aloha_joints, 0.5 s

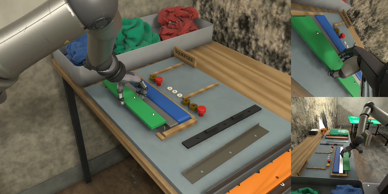R joints 128 29 33 126 -132 -47 108, 462 -83 51, 0 -6 -100, 100 8 0, 47, tips 13 6 105, 17 66 105, 3 66 106, -11 65 102. Torso joints 748. Base. Camera 85 -756 582, 44 69 -57, 83 -55 -3
[2.227, 0.514, 0.567, 2.197, -2.301, -0.815, 1.885, 0.59, 0.013, 0.006, 0.105, 0.017, 0.066, 0.105, 0.003, 0.066, 0.106, -0.011, 0.065, 0.102, 0.748, 0.000, 0.000, 0.000]

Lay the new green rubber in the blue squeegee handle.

[2.243, 0.515, 0.567, 2.201, -2.283, -0.810, 1.871, 0.78, 0.014, 0.002, 0.105, 0.017, 0.077, 0.105, 0.003, 0.077, 0.106, -0.011, 0.077, 0.102, 0.748, 0.000, 0.000, 0.000]
